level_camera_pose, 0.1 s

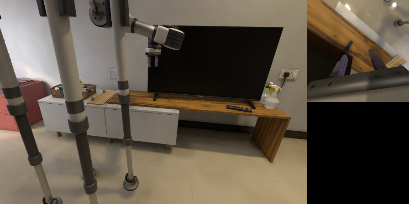R 1 168 1146, 0 100 0, -75 0 -66, 60. Base. Camera 905, 1 38 93, 100 -3 0
R500542536500600500425500434060 B500500500

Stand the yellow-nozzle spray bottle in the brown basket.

B516462490
